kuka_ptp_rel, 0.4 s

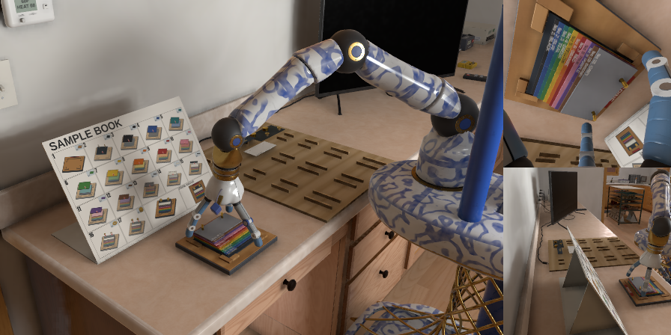R joints -47 54 17 73 -24 54 70, 407 477 808, 11 -1 -99, 99 0 11, 142, tips 0 -112 126, 70 39 148, -70 40 147. Torso joints 479. Base. Camera -313 1235 1492, 57 -69 -45, -77 -64 1

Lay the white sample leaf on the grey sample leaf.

PTP_REL {A1 0.97, A2 -0.48, A3 0.99, A4 -0.47, A5 0.87, A6 1.06, A7 -1.58}
